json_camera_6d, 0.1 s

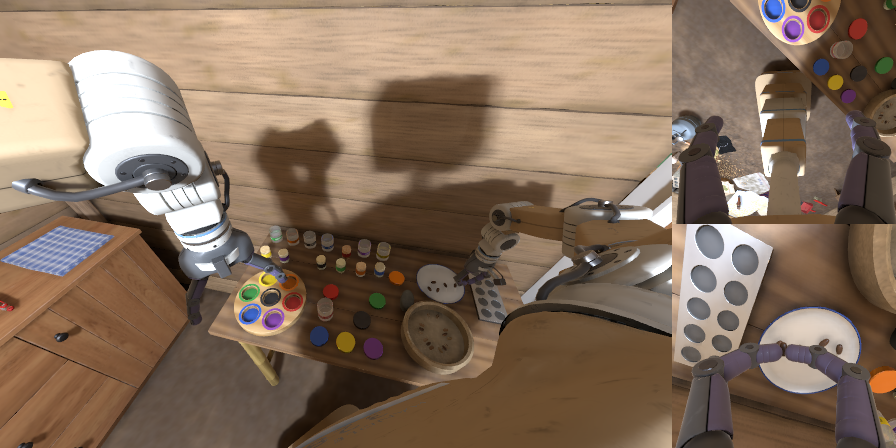R 446 206 769, 0 74 67, -98 12 -13, 2, tips 0 -10 130, 0 9 131. L -165 125 391, 0 74 67, 85 -35 39, 126, tips 0 75 146, 0 -74 147. Base. Head -32 42. Camera 746, 0 -74 -67
{"right": {"position": [0.446, 0.206, 0.769], "rotation": [0.174, 0.662, -0.729, -0.985, 0.117, -0.129], "gripper": 0.002, "thumb": [0.000, -0.010, 0.130], "index": [0.000, 0.009, 0.131]}, "left": {"position": [-0.165, 0.125, 0.391], "rotation": [-0.529, -0.569, 0.630, 0.849, -0.354, 0.392], "gripper": 0.126, "thumb": [0.000, 0.075, 0.146], "index": [0.000, -0.074, 0.147]}, "base": [0.000, 0.000, 0.000], "head": [-0.557, 0.732]}

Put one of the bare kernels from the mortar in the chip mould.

{"right": {"position": [0.445, 0.206, 0.768], "rotation": [0.174, 0.662, -0.729, -0.985, 0.117, -0.129], "gripper": 0.000, "thumb": [0.000, -0.005, 0.127], "index": [0.000, 0.001, 0.126]}, "left": {"position": [-0.166, 0.126, 0.391], "rotation": [-0.528, -0.569, 0.631, 0.849, -0.354, 0.393], "gripper": 0.126, "thumb": [0.000, 0.075, 0.146], "index": [0.000, -0.074, 0.147]}, "base": [-0.001, -0.048, -0.002], "head": [-0.557, 0.732]}
